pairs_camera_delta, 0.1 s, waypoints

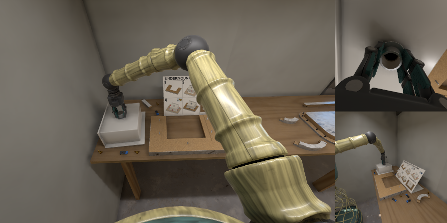R -302 12 923, 1 75 66, 99 -8 7, 40. Base. Head -19 41. Camera 1609, 0 -75 -66

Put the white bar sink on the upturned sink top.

position x=-4 y=-5 z=-7 rotation rx=+0.2 ry=+0.2 rz=-0.2 grip=-10 | base forward=+0 left=+0 turn_left=+0.0 | head pan=+0.5 tilt=+0.5
